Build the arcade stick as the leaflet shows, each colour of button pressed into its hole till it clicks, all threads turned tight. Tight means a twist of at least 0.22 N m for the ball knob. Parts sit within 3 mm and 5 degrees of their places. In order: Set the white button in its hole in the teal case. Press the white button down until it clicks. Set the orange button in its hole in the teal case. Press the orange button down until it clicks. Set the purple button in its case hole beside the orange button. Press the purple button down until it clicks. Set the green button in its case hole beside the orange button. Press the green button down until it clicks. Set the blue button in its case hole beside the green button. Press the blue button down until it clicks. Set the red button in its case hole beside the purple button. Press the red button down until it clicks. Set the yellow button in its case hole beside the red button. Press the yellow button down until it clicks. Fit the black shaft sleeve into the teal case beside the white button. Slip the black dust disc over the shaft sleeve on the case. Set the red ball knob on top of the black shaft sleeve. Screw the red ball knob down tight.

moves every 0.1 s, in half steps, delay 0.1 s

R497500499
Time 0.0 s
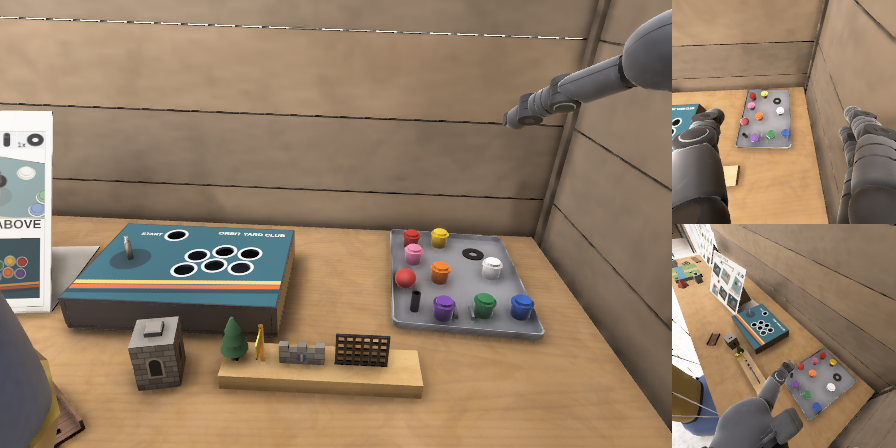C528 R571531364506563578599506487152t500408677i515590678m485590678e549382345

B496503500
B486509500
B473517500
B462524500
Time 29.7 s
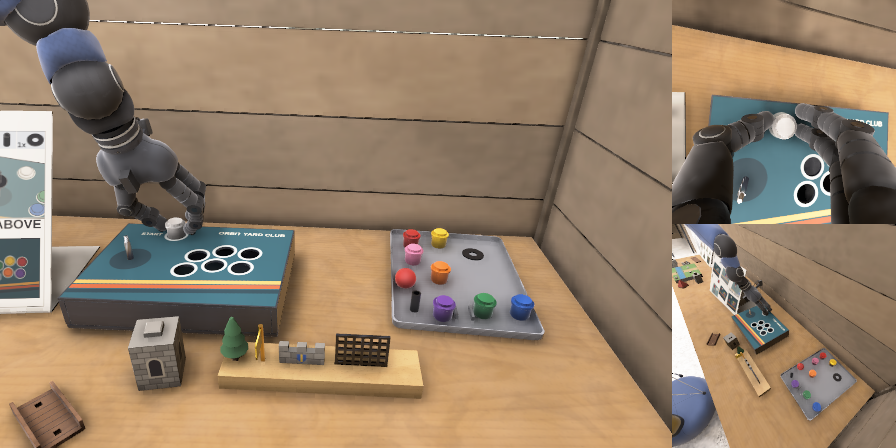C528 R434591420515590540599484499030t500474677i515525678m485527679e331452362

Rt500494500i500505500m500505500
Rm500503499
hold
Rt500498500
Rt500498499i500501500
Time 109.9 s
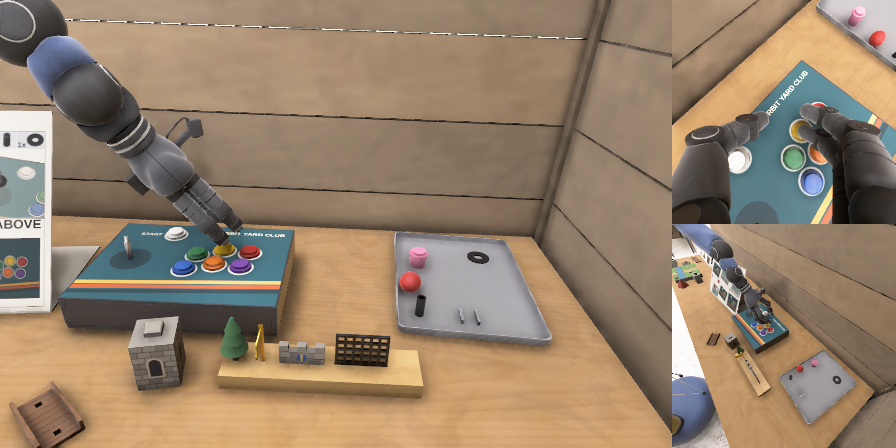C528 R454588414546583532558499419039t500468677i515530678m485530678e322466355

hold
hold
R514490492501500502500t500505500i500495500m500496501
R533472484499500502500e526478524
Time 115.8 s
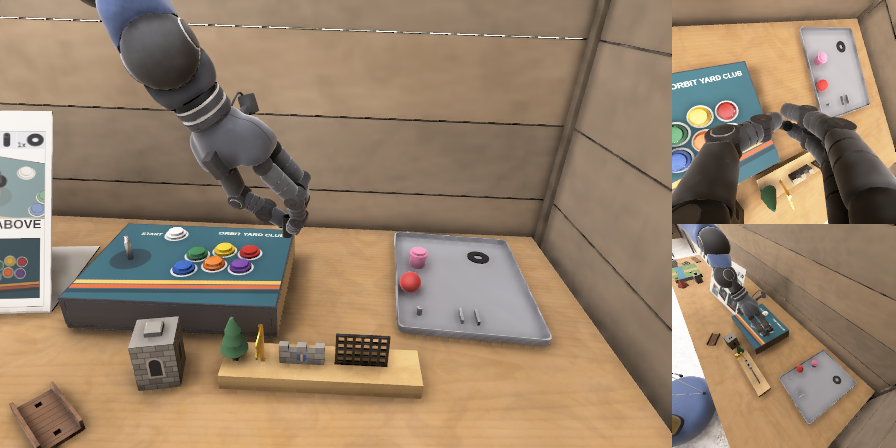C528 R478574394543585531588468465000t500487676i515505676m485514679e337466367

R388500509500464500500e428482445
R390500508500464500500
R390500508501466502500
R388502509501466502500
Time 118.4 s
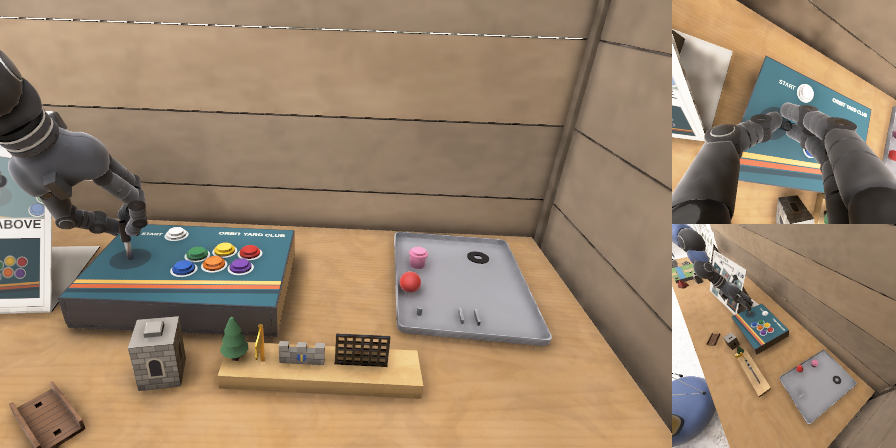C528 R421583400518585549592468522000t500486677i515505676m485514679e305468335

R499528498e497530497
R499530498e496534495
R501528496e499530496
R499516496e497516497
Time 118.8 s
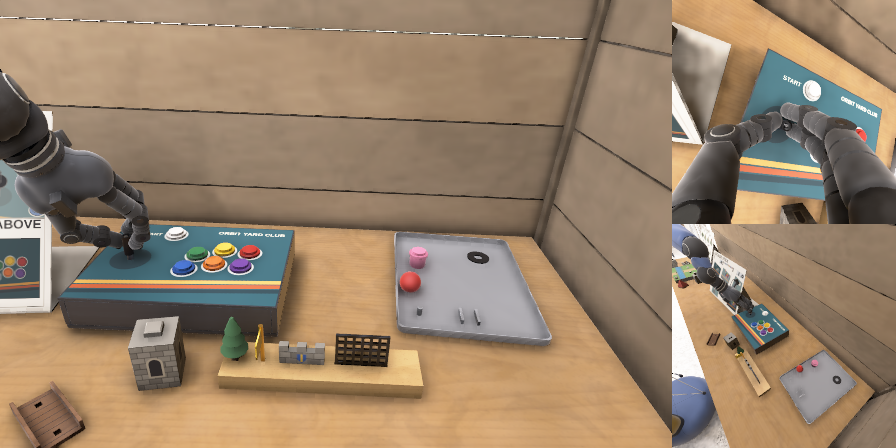C528 R421589400518585549592469522000t500486677i515505676m485513679e305474335

R499506496e499506498
hold
R501500498
Rt500505498m500493497
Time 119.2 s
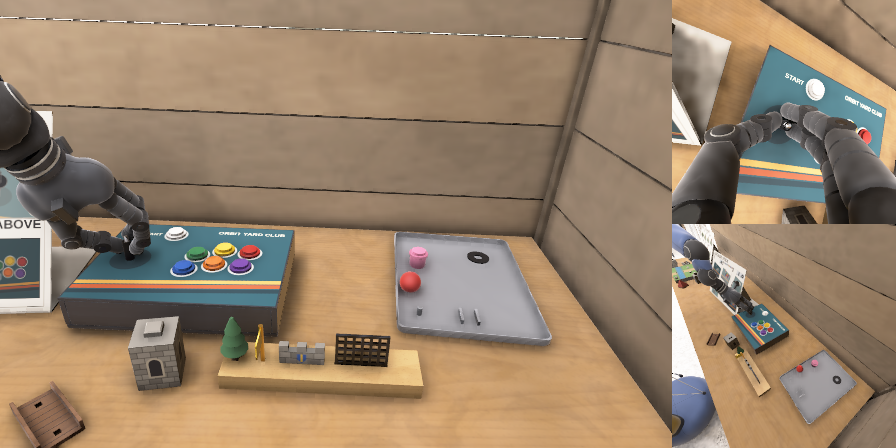C528 R421590400518585549592469522000t500486677i515505676m485513679e305474334

Rt500502499m500498499
Rt500499500i500501500m500501500
Rt500498500i500503500m500502500
Rt500497500i500504500m500503500
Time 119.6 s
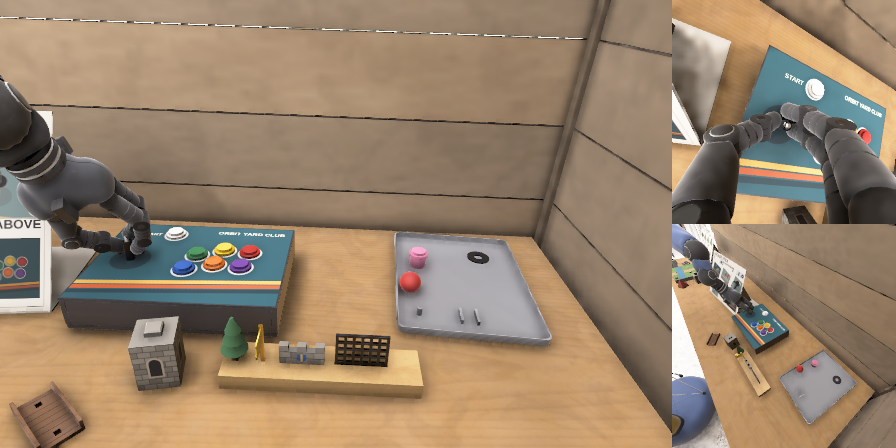C528 R421590400518585549592469522004t500484677i515506676m485515679e305474334

Rt500496500i500505501m500504500
Rt500488500i500515502m500510500
Rt500490500i500516502
Rt500494500m500506499
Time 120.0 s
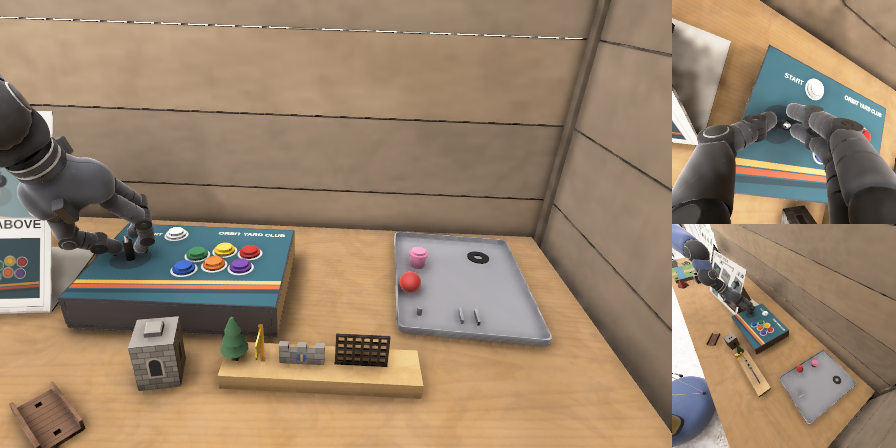C528 R421590400518585549592469521024t500474677i515519678m485523679e305474335

Ri500507500
Ri500503500
hold
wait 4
R499494498
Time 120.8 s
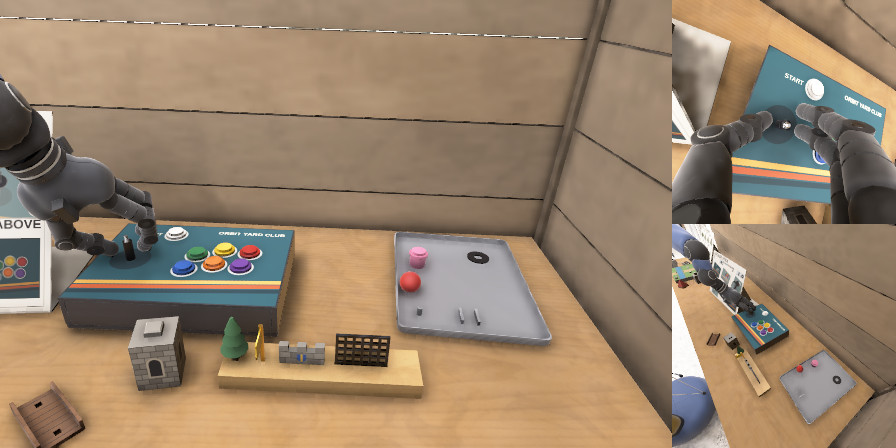C528 R421590400518585549592469521030t500473677i515525678m485526678e305474334

R499472496
R499448496
R499440496
R501446496e504448505
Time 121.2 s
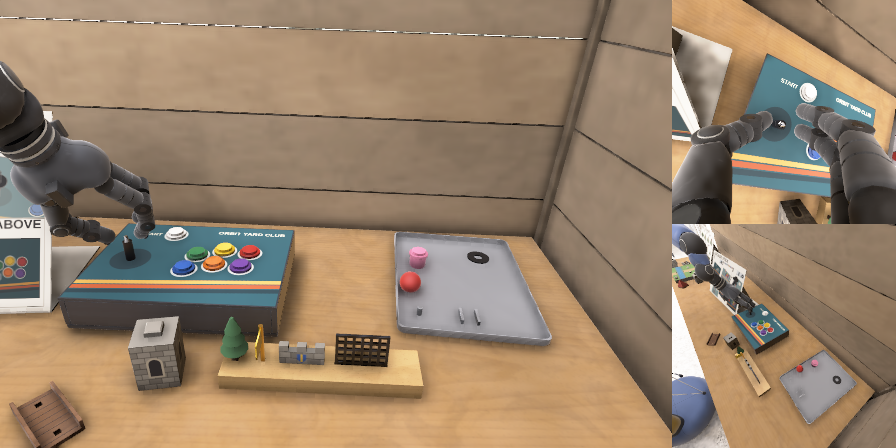C528 R421581400518585549592468521030t500473677i515525678m485526678e304467335

R499466498e504462505
hold
hold
hold
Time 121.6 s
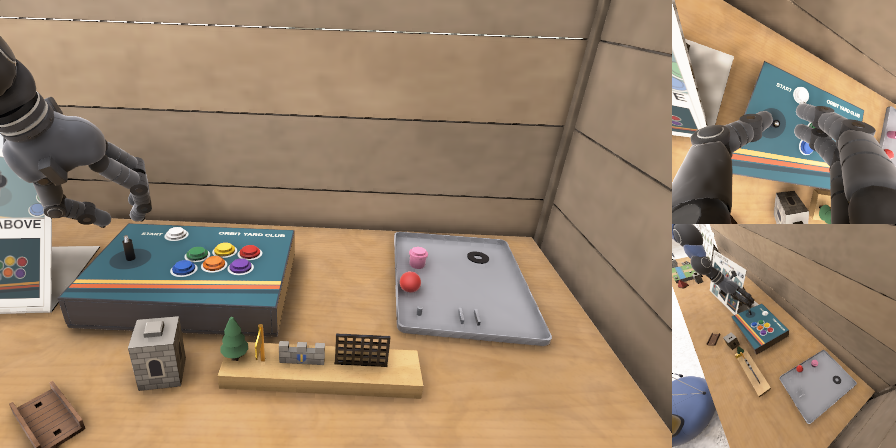C528 R421577400518585549592468522030t500473677i515525678m485526678e305462335

R521496502501512502500
R545492506502524506500
R561488510501530510500
R565486511501534510500e547476555
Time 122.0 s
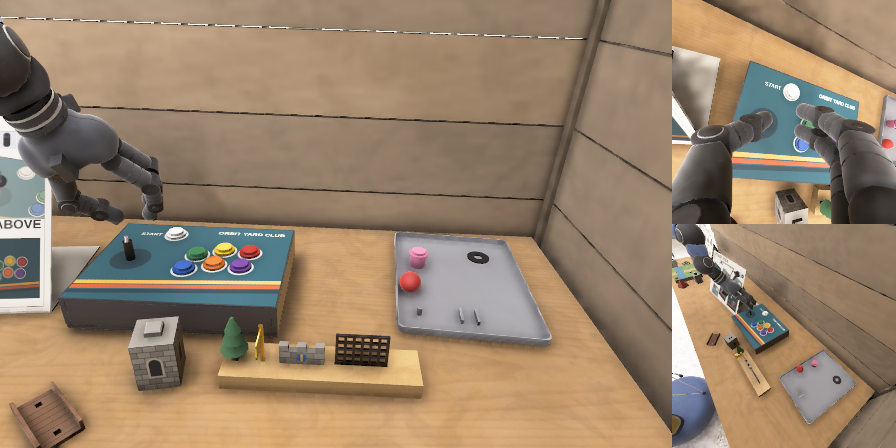C528 R429576401521586547596472508030t500473677i515525678m485526678e310461341

R570486511503536510500e549480555
R570486511503536510500e550482552
R570484511501536510500e552484552
R567486510501536510500e548482545
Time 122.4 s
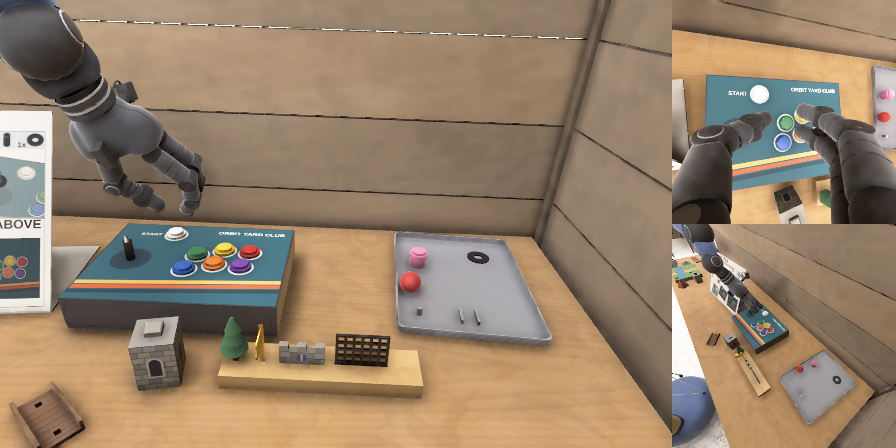C528 R444573405526587541596480482030t500473677i515525678m485526678e321456353

R558488508502532508500e547484541
R545490506502524506500e535486529
R524492504501514502500
hold
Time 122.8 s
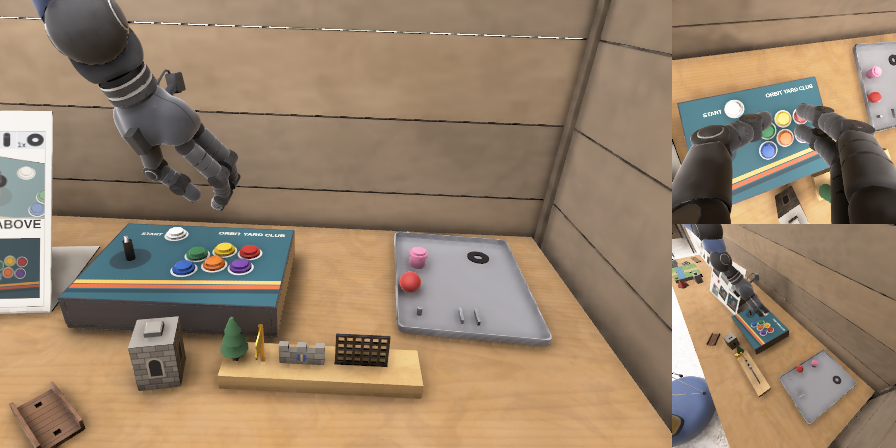C528 R454571406529588537592484465030t500473677i515525678m485526678e328453359

hold
R501500496
hold
hold
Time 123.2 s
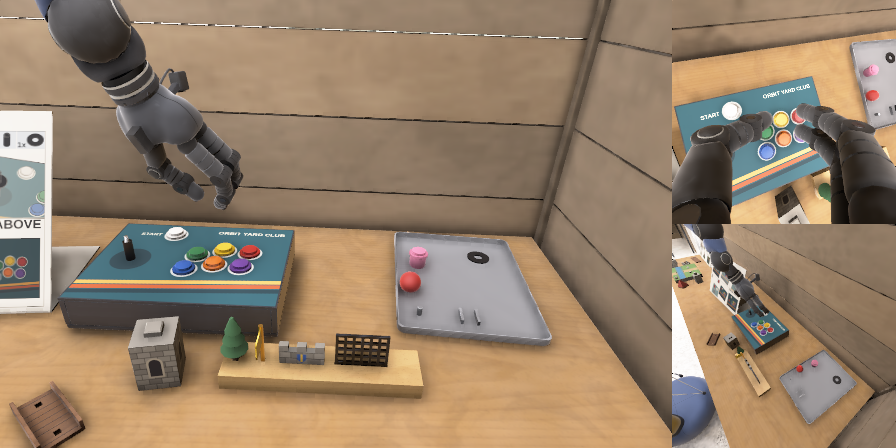C528 R454571406530588537592484465030t500473677i515525678m485526678e328453359

Rt500497501i500504501m500503501
Rt500481505i500519505m500519505
Rt500462505i500538505m500542505
Rt500450501i500554500m500549501
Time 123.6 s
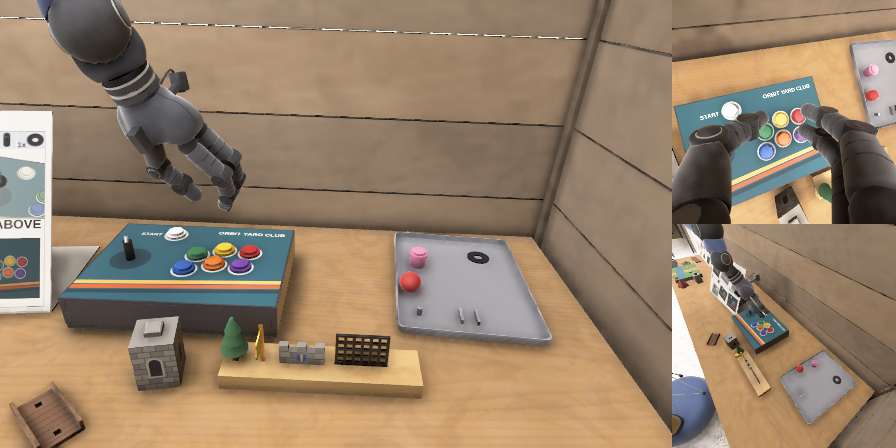C528 R454571406530588537592484465068t500454682i515544683m485545683e328453359

Rt500455495i500542496m500544495
Rt500474494i500527494m500527494
Rt500487496i500512496
Rt500494498
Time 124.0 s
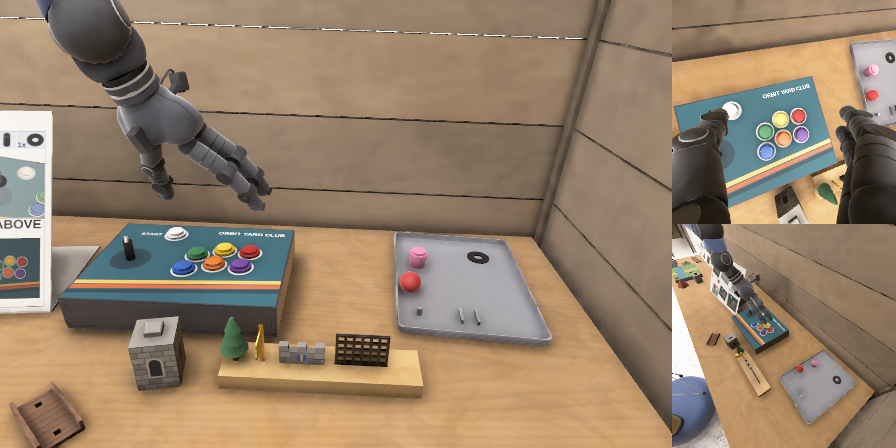C528 R454571406530588537592484465152t500411677i515588679m485589679e328453359

Rt500496499
R510500499501506502500t500509500i500491500m500492500
R528500504502516506500t500513500i500488500m500488500
R548500507502526508500i500488500m500489500
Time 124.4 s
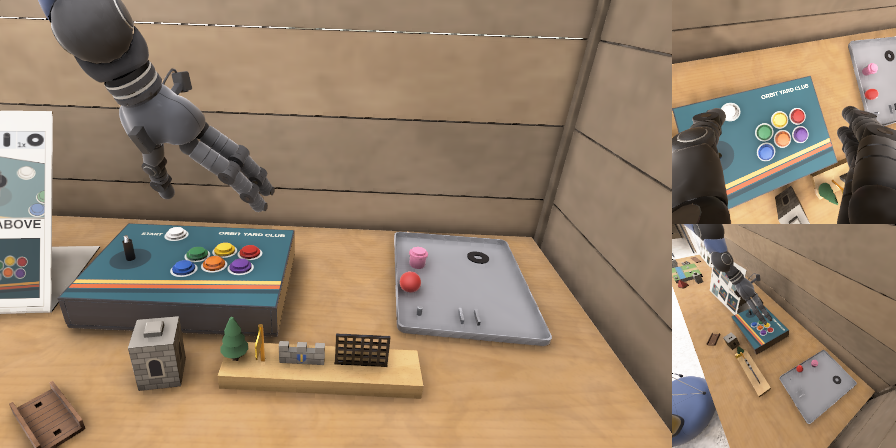C528 R456571407530588536590486460142t500416677i515581678m485582679e331453361

R559498510503532510500t500509499i500489499m500489499
R563498511501536510500t500507500i500489500m500489500e566482544
R565498511501536510500t500507500i500488500m500489500
R567498510503538510500t500506500i500487500m500488500
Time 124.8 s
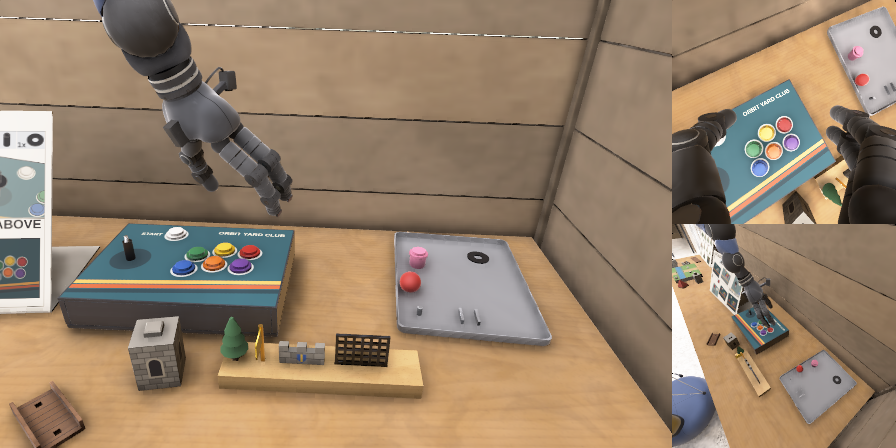C528 R470571410531591529578492438119t500426677i515567678m485568678e343450370

R565498511503538510500t500507500i500488500m500489500
R565500511501536510500t500508500i500488500m500489500
R565500511501536510500t500509500i500488500m500488500e577480536
R567498510503536510500t500509500i500488495m500488499
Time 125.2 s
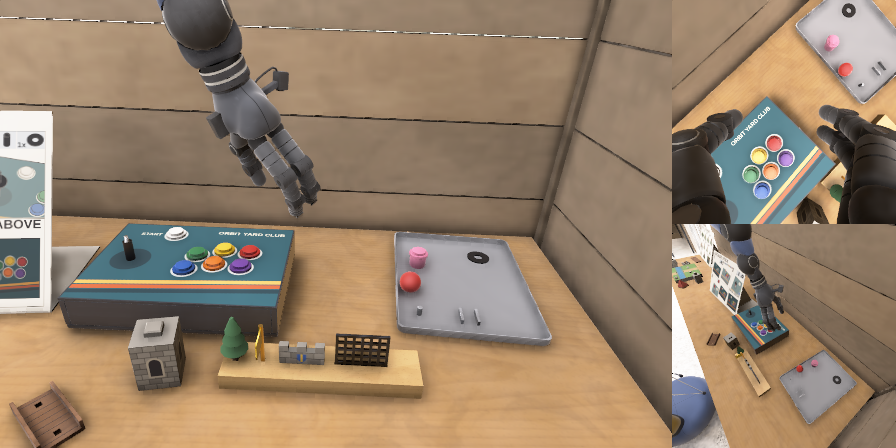C528 R484571412531593521559498419095t500436677i515552678m485554678e359446378

R565498511503536510500t500509500i500488490m500488494
R567500510503536510500t500510499i500486483m500488487
R567498510503538510500t500509500m500488484
R567498510501538512500t500511496i500497493m500496493
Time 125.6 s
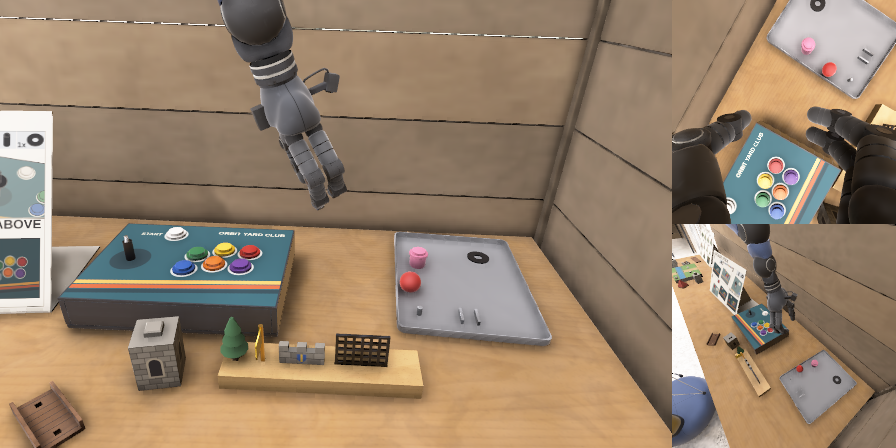C528 R498571415529595514534503406065t500448676i515534662m485537666e376443384

R565498511501536512500t500512489i500499498m500497494
R567500510503536510500t500512485m500498497e597480518
R567500510503536510500t500510489m500500499
R567498510503536510500t500507500i500496499m500497499
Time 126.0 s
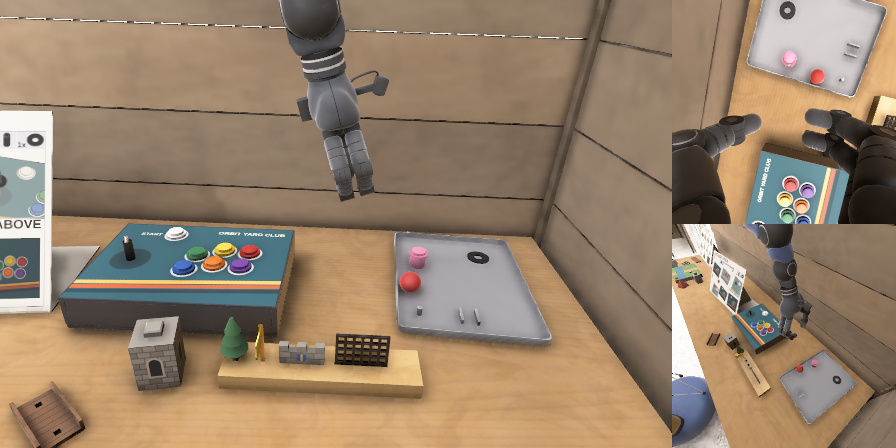C528 R512571418524597508507506400048t500463662i515533660m485534661e396438388

R567498510503536510500t500496504i500499500m500499499
R565498511503538510500t500499498i500501500m500499499
R567500510503538510500t500501496i500499500m500498499
R567500510503536512500t500508495i500495498m500495498
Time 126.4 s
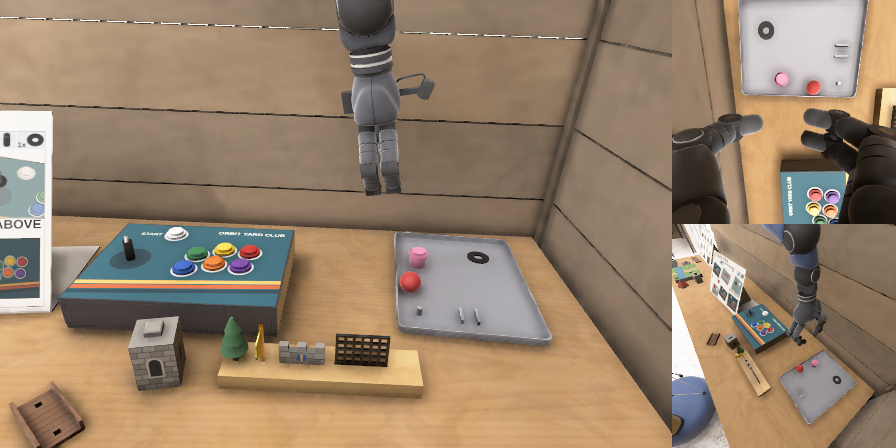C528 R526571421519598503479507403046t500464662i515532660m485532660e417434389

R567500510503536512500t500500498i500501500m500501500
R567502510503536510500t500499498
R569506509503536510500
R571516509503536510500t500500499
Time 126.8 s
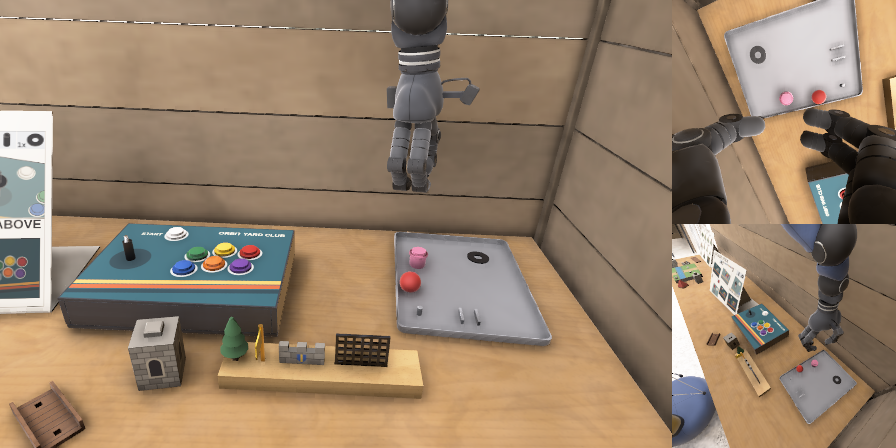C528 R541571423511599500453505412045t500465659i515532660m485532660e441432387

R576528510503536510500
R578544511503534510500
R578564511503532510500
R572580511502526508500
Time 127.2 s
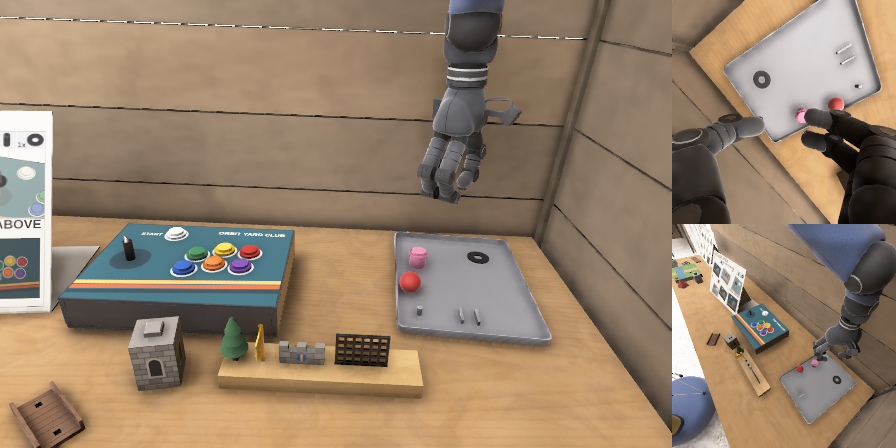C528 R557581426503600498432501427045t500465659i515533660m485533660e468439381

R563592509504518505500
R552586508505514503500
R543574506504512501500
R528548504
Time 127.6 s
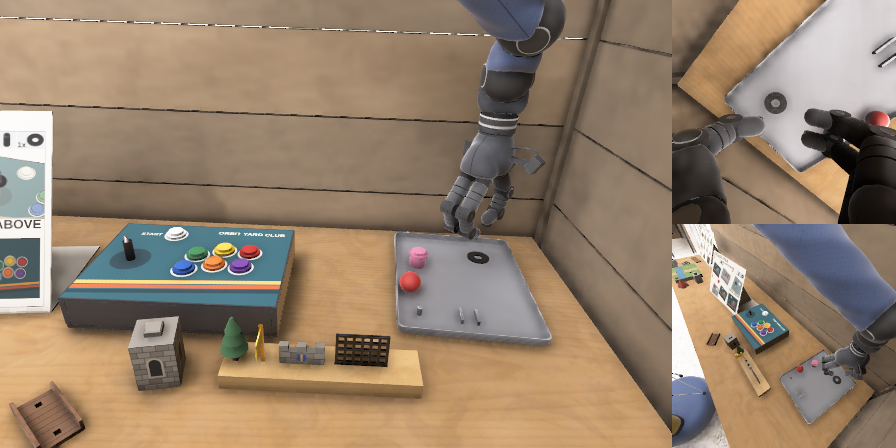C528 R569598429500600499423499436045t500465659i515533660m485533660e488454373

R513522501502502499500
hold
hold
hold
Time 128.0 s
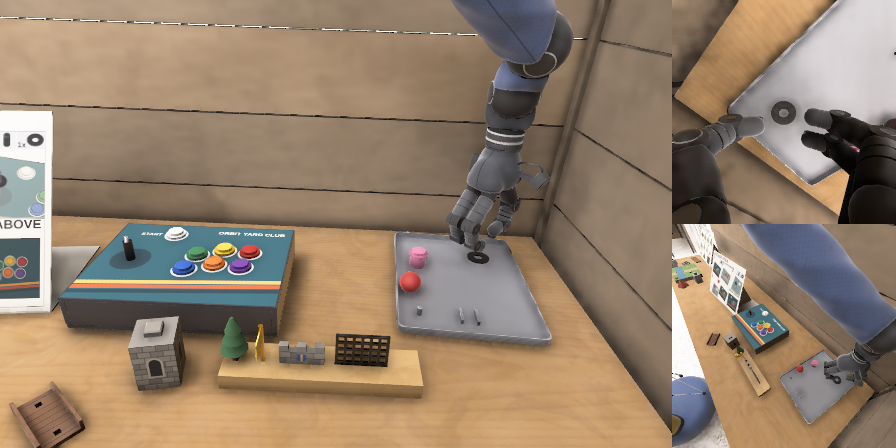C528 R571601429500600500423500437045t500465659i515533660m485533660e491456372

hold
hold
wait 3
R499522498
R500542500
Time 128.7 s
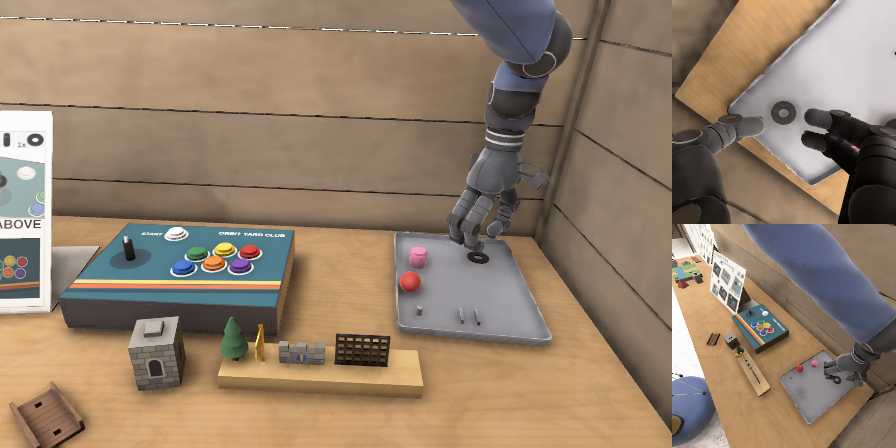C528 R571602429500600500423500437045t500465659i515533660m485533660e491458372

R501544498
R500532500
R497522497
R499514496
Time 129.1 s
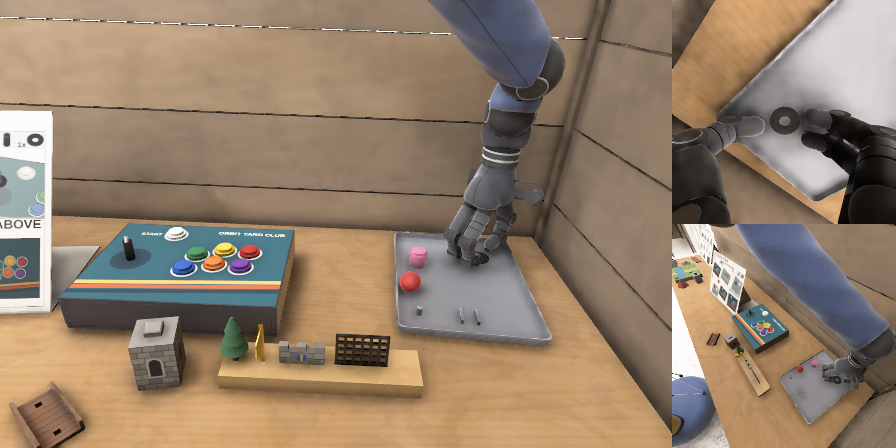C528 R571610430500600499423499437045t500466659i515533660m485533660e494463371

R499510496
Ri500500501m500500501
hold
hold
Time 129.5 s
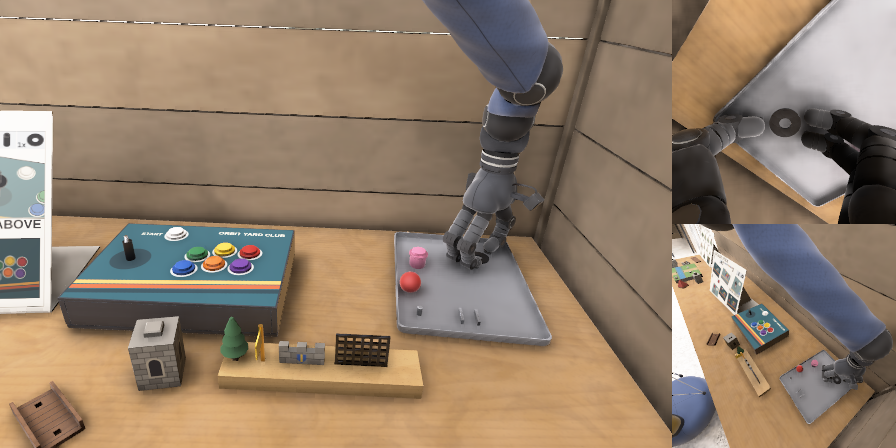C528 R571611430500600500423500437045t500466658i515533659m485533659e494463371

R499506496i500500502m500500502
R499502496t500505501i500497501m500497501
Rt500506501i500496501m500496501
Ri500495500m500495500
Rt500503500i500495500m500495500
Rt500502500i500496500m500496500
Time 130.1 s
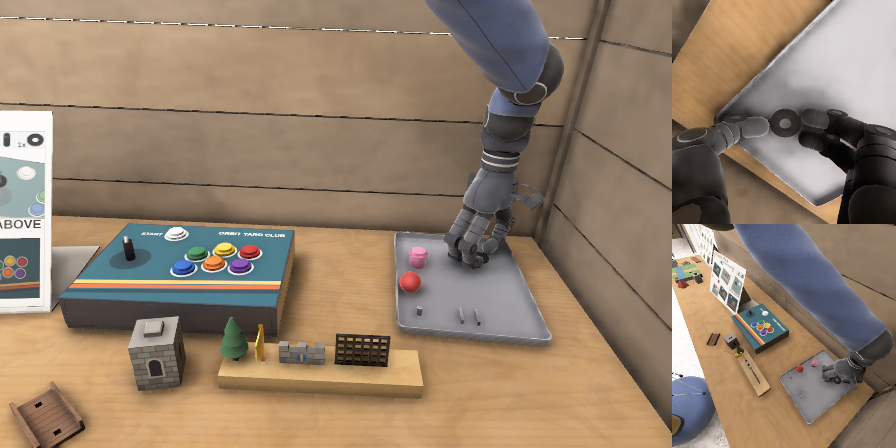C528 R571610429500600500423500437034t500471658i515528659m485528659e494463371

Ri500496501m500496501
Rt500502501
Rt500501500i500499500m500499500
Rt500506497i500495498m500495498
Rt500511495i500491496m500491496
Rt500509496i500492497m500492497
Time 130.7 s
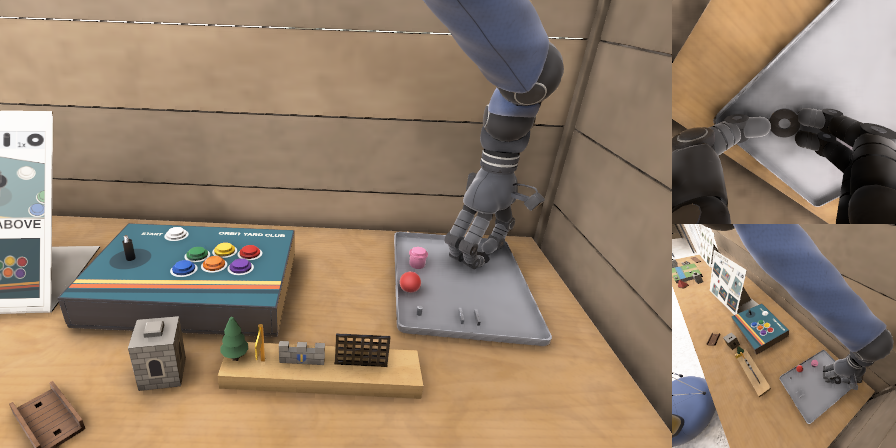C528 R571610429500600500423500437030t500473658i515525660m485525660e494463371

hold
Rt500508497
Ri500493498m500493498
Rt500507497i500494498m500494498
Rt500506498
R497494497m500495498
R499482496i500495498
R499474498t500504498i500496499m500496499
R497468497
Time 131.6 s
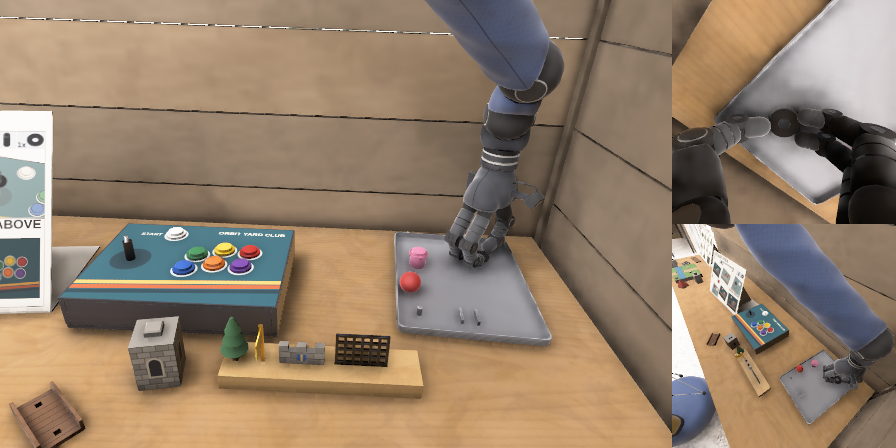C528 R571608429500600500423500437030t500472659i515524660m485524660e493461371

R482452495500494500500i500497499m500497499
R464434491500488500500
R440426488500482500500
R424426482500476500500
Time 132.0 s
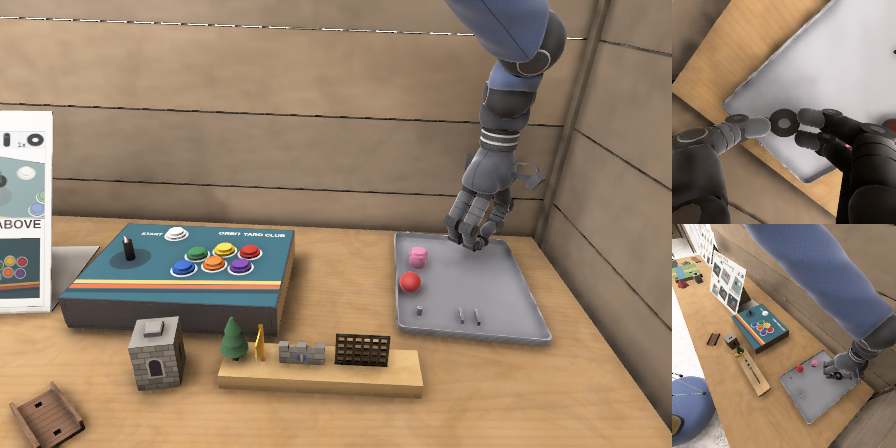C528 R566597429500600500426501432030t500472658i515524660m485524660e482450377

R409432480498470501500e403438534
R402442478498466501500
R396456478498464501500
R393470476498464501500
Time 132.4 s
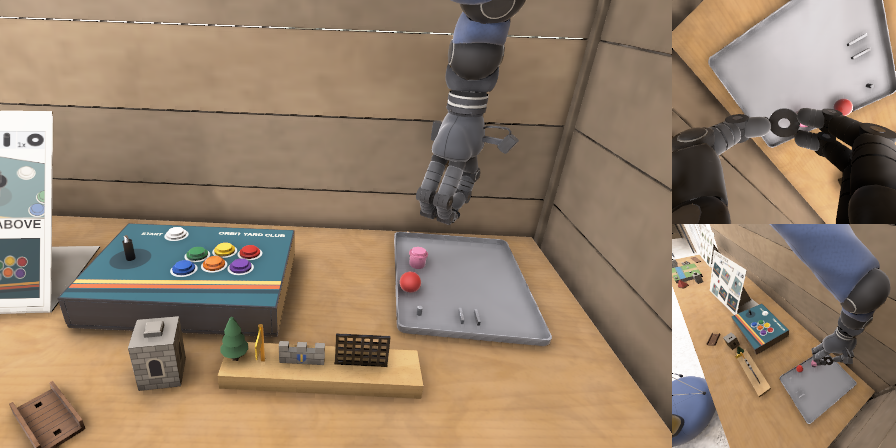C528 R547584425501600501443501418030t500472658i515524660m485524660e457437384

R390486477499464502500
R387494476499462502500
R387498476498462501500
R385500476498462501500
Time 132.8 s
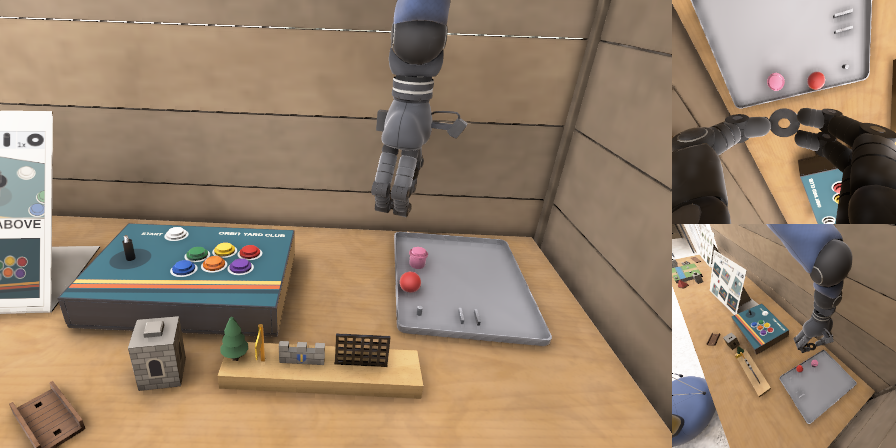C528 R523581420500600501468501405030t500472658i515524660m485524660e433434388

R385500476498462501500
R389500475498462501500
R389500475498462501500e401498497
R387500476499462502500
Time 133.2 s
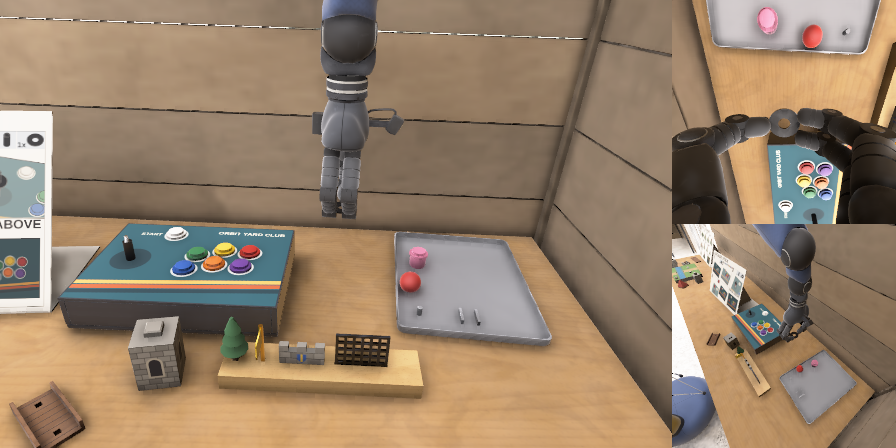C528 R499581415501600501495501400030t500472658i515524660m485524660e409433388

R387498476499462502500
R387500476498462501500
R387500476498464501500
R387500476500464500500
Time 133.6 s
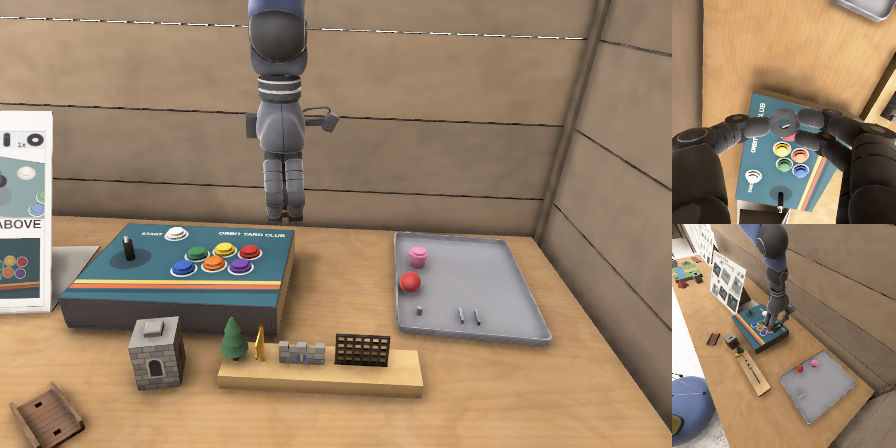C528 R475581411501600500523500403030t500472658i515524660m485524660e385433385

R389498475501462502500e404496471
R390498477499462502500e408498468
R390500477498462501500e406498462
R387502476500462500500
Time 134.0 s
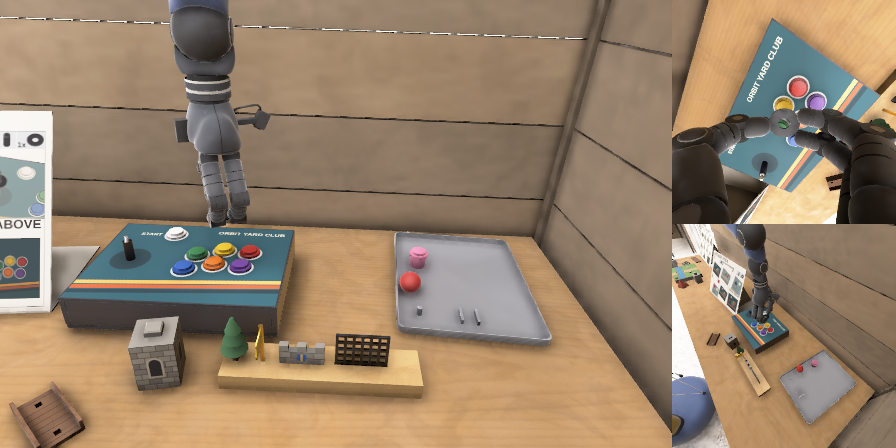C528 R452581406500600500549500413030t500472658i515524660m485524660e363432377

R389500475500464500500
R396500478498466501500
R412510481499472502500
R434520486501480502500
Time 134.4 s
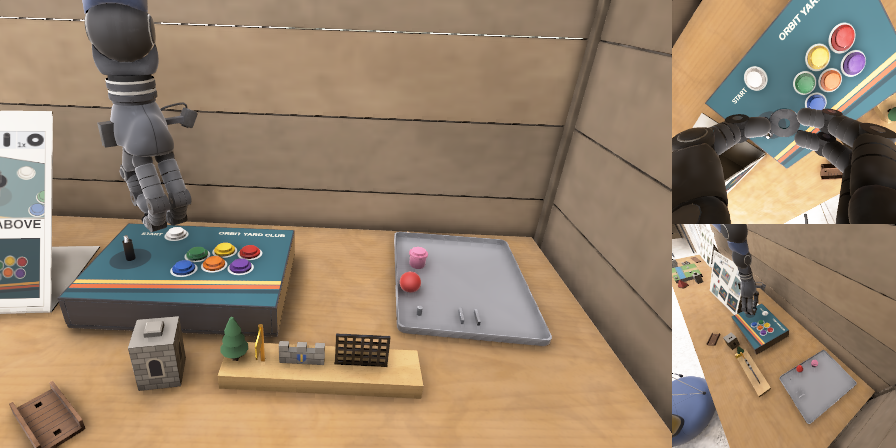C528 R429581402501600500570499429030t500472658i515524660m485524660e344433367

R464516491500488500500
R488506495
hold
hold
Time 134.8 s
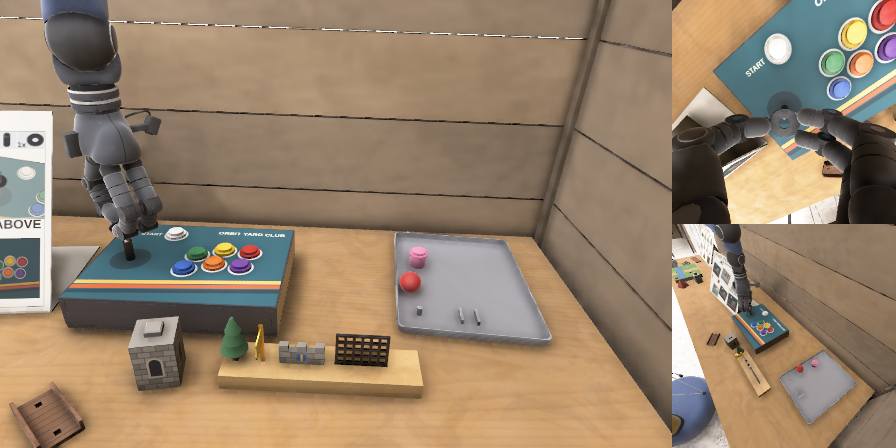C528 R422584400501600500575499434030t500472658i515524660m485524660e340435365

hold
hold
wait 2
R499500496504500499500e495500497
R499502496507500496500e485500490
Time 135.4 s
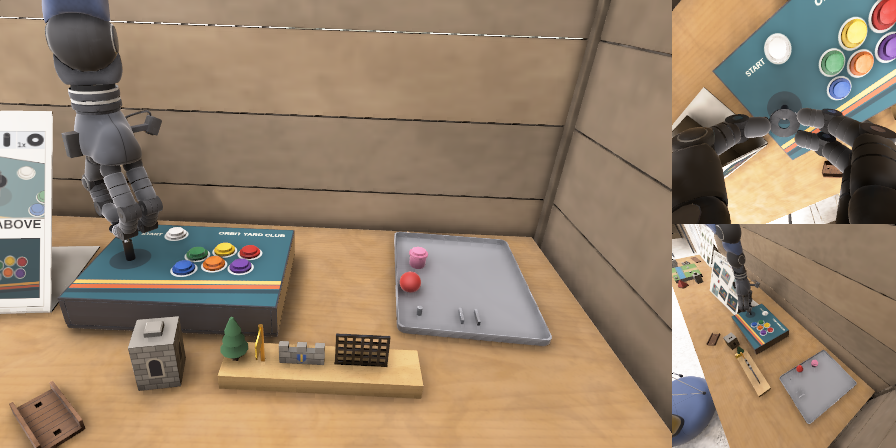C528 R422584400501600500575500434030t500472658i515524660m485524660e340435364

R499502496509500493500
R499502496509500493500
R499500496509500493500
R499502496506500492500
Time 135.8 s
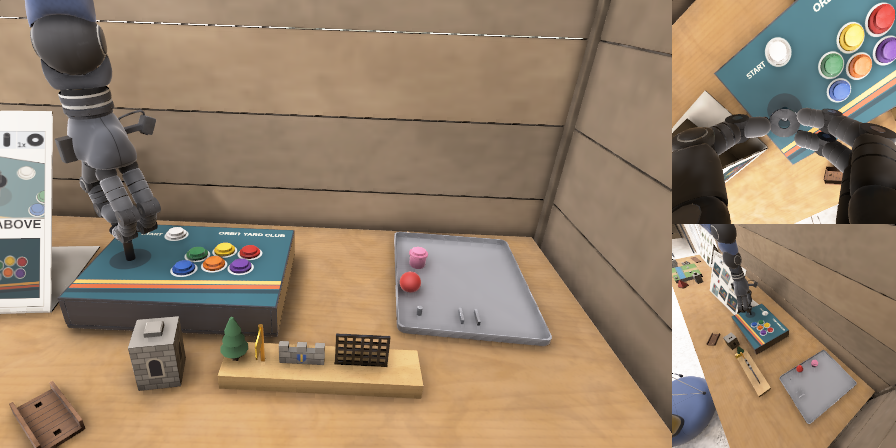C528 R422585400505600506575501434030t500472658i515524660m485524660e335436361

R499502496506500492500
R499502496509500493500
R499502496509500493500
R501502496509500493500
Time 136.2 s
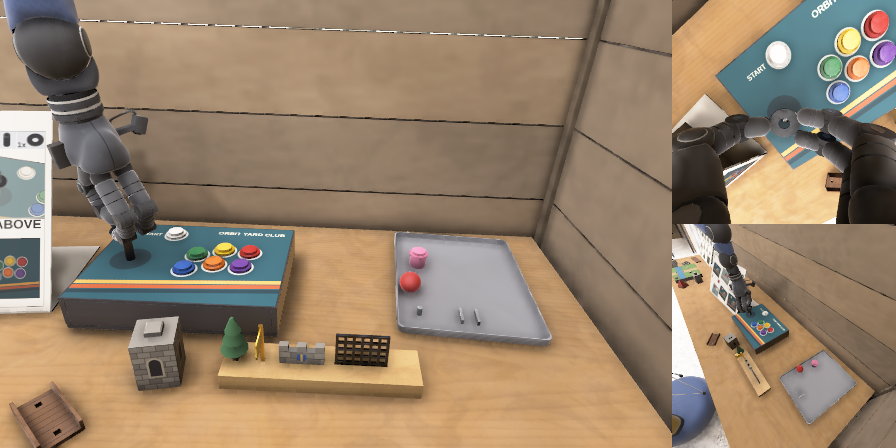C528 R422585400510599511575500434030t500472658i515524660m485524660e330439357

R497502497509500493500
R498502494508500491500
R498502494506500492500
R499502496507500494500
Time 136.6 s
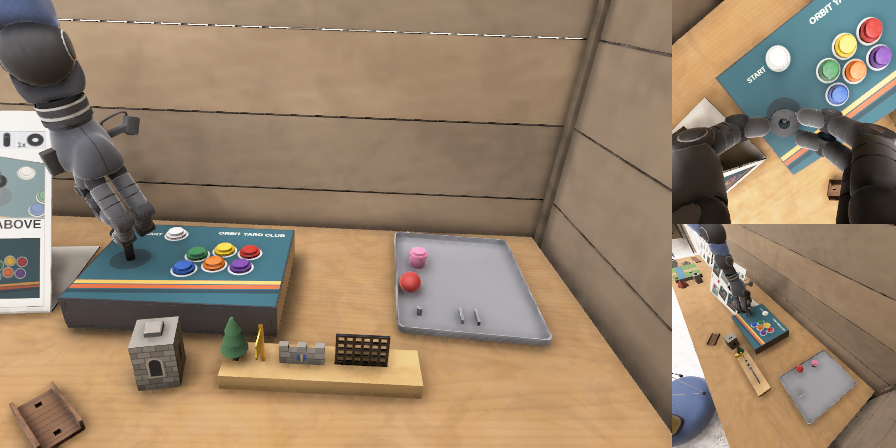C528 R422586400515598516575500434030t500472658i515524660m485524660e324442353

R499502498509500493500
R499502496509500493500
R498500494509500493500
R501502496509500493500
